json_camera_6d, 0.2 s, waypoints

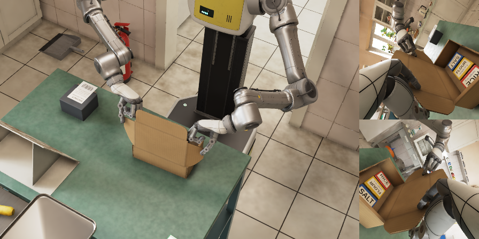R -185 7 1771, -8 96 28, 89 20 -41, 27, tips 13 20 134, 17 80 136, 7 47 80, -11 44 71. L 57 99 1704, -44 81 38, 86 50 -7, 28, tips 13 -19 134, 16 -80 135, 6 -47 81, -11 -44 71. Base. Camera 2362, 5 -66 -75
{"right": {"position": [-0.185, 0.007, 1.771], "rotation": [0.448, -0.220, 0.867, 0.891, 0.198, -0.410], "gripper": 0.027, "thumb": [0.013, 0.020, 0.134], "index": [0.017, 0.080, 0.136], "middle": [0.007, 0.047, 0.080], "ring": [-0.011, 0.044, 0.071]}, "left": {"position": [0.057, 0.099, 1.704], "rotation": [0.250, -0.301, 0.920, 0.865, 0.497, -0.073], "gripper": 0.028, "thumb": [0.013, -0.019, 0.134], "index": [0.016, -0.080, 0.135], "middle": [0.006, -0.047, 0.081], "ring": [-0.011, -0.044, 0.071]}, "base": [0.000, 0.000, 0.000]}

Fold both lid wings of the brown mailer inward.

{"right": {"position": [-0.179, 0.006, 1.772], "rotation": [0.550, -0.185, 0.814, 0.825, 0.268, -0.497], "gripper": 0.026, "thumb": [0.014, 0.022, 0.134], "index": [0.016, 0.080, 0.136], "middle": [0.007, 0.047, 0.080], "ring": [-0.011, 0.043, 0.072]}, "left": {"position": [0.056, 0.096, 1.707], "rotation": [0.139, -0.343, 0.929, 0.909, 0.416, 0.017], "gripper": 0.025, "thumb": [0.014, -0.022, 0.134], "index": [0.016, -0.080, 0.135], "middle": [0.006, -0.048, 0.081], "ring": [-0.011, -0.044, 0.071]}, "base": [0.000, 0.000, 0.000]}
